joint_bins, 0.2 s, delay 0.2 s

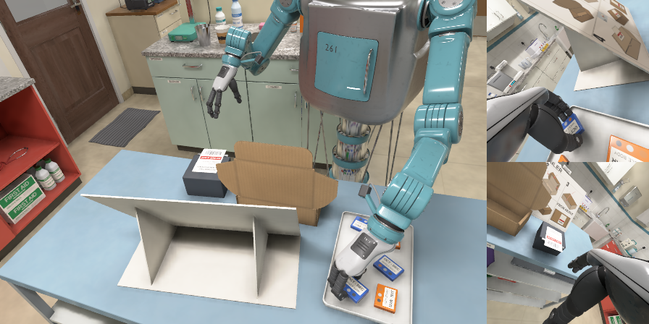R joints 6 35 -2 141 27 -98 28, 382 -279 143, 0 0 -100, 100 0 0, 96, tips 15 -12 123, 21 106 124, 4 106 125. L joints 47 18 -5 55 29 -62 -21, 639 332 41, 0 0 -100, -98 21 0, 36, tips 15 -22 124, 21 -73 125, 4 -73 125. Torso joints 381. Base. Camera 1012 478 676, -52 -59 -62, -69 72 -11

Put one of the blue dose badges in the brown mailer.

128 128 128 128 128 128 128 255 128 128 128 128 128 128 128 128 128 103 125 133 185 110 100 161 55 128 128 128 128 128 128 128 128 128 128 128 128 128
